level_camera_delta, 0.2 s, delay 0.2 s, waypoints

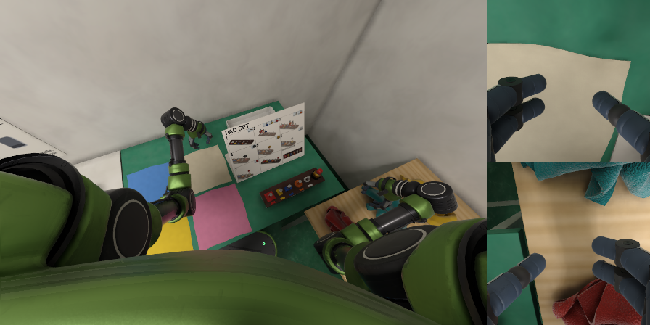R 559 712 203, 1 100 0, 42 0 -91, 40, tips 0 -29 146, 12 28 147, -12 28 146. L -225 731 503, 1 100 0, 91 -1 41, 40, tips 0 29 146, 12 -27 146, -12 -28 146. Base. Head 8 62. Camera 1615, 0 88 47, 100 0 0

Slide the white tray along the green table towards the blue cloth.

R500500500500499501501t500500500i500501500m500501500 L584495601506502488501t500500500i500500500m500499500 B501500500 E499498
